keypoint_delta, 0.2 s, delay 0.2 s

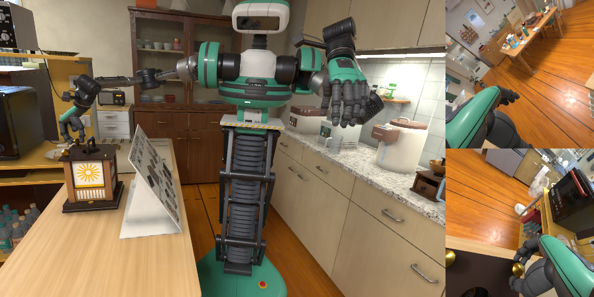R -542 302 912, 16 99 1, -98 16 14, 27, tips 15 25 124, 24 66 126, 6 67 124, -10 43 56, -22 41 51. L 262 98 587, 0 100 0, 10 0 99, 96, tips 15 12 123, 21 -106 124, 4 -106 125, -13 -107 122, -28 -104 102. Base. Camera 1367, 2 32 95, 100 -6 0

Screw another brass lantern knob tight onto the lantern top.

R509500484480498572489501485t500496500i500506500m500505501r500497508l500499506 L500500500 B500500500
